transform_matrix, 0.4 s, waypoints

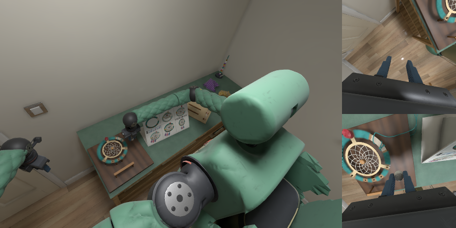R 561 129 181, 0 -1 -100, 1 -100 1, 23. L 585 595 286, 0 0 -100, -75 -66 0, 42. Base. Camera 62 371 1130, 43 -49 -76, -61 -78 16
right matrix: 1.000 0.014 -0.004 0.561 0.014 -1.000 -0.005 0.129 -0.004 0.005 -1.000 0.181; gripper: 0.023
left matrix: 0.661 -0.750 0.000 0.585 -0.750 -0.661 -0.004 0.595 0.003 0.003 -1.000 0.286; gripper: 0.042
base: 0.000 0.000 0.000

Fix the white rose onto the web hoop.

right matrix: 1.000 0.014 0.000 0.567 0.014 -1.000 -0.001 0.178 0.000 0.001 -1.000 0.161; gripper: 0.000
left matrix: 0.661 -0.751 0.000 0.585 -0.750 -0.661 -0.003 0.595 0.003 0.002 -1.000 0.286
